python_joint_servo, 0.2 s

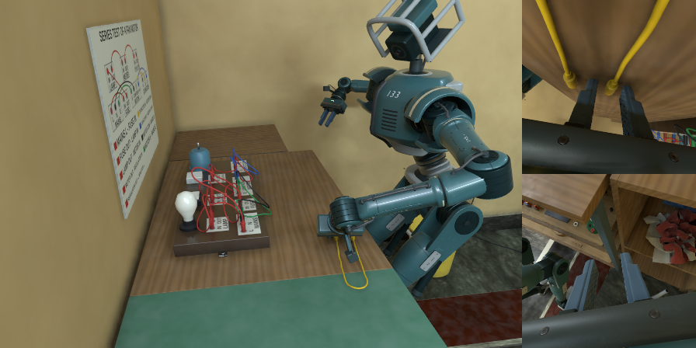R joints 101 142 -99 112 122 -74 -72, 189 -517 82, 57 41 -71, 59 -81 1, 28. L joints 65 81 -83 95 133 -74 81, 371 330 16, -12 -71 -69, 99 -17 1, 28. Torso joints 320. Base. Camera 645 1257 595, -8 -92 -38, -99 11 -5
right.servo_j([1.767, 2.487, -1.730, 1.949, 2.138, -1.293, -1.255])
right.gripper.move(0.028)
left.servo_j([1.135, 1.413, -1.443, 1.663, 2.315, -1.299, 1.412])
left.gripper.move(0.028)
torso.move(0.320)
base.move(0.000, 0.000, 0.000)

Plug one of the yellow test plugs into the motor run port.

left.gripper.move(0.001)
